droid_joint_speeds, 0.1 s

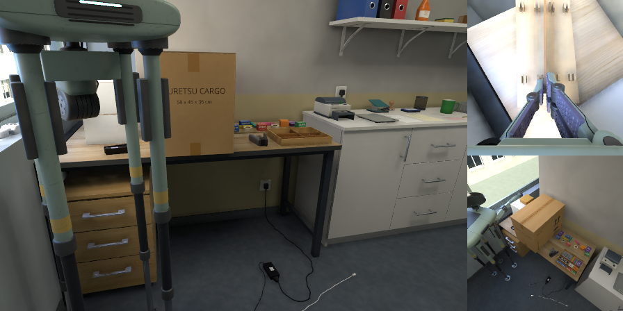R joints -12 79 61 44 -77 -79 -154, 967 -188 805, 22 -41 -89, -80 -59 7, 3. Torso joints 600. Base. Camera -917 170 1194, 76 -56 -33, -59 -81 2

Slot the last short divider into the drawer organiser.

[0.02, 0.05, 0.18, -0.16, -0.21, 0.09, 0.27, 1.00, -0.002, 0.000, 0.000, 0.00]
